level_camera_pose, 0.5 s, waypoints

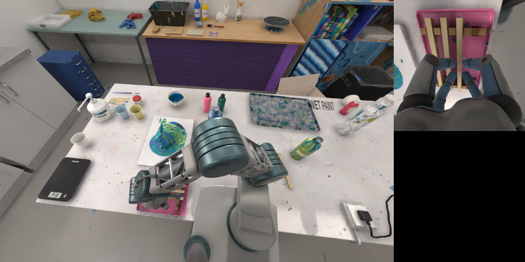R -164 708 115, 0 100 9, -77 6 -64, 27, tips 0 -23 157, 22 0 157, 0 22 157, -23 0 157. Base. Head 14 56. Camera 775, 0 83 56, 100 0 0
R459677279500600509423506436027t500500500i500500500m500500500r500500500 B500500500 E500500

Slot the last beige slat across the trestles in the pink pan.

R466638302473596505412477457030t500499501i503500501m500503501r498500500
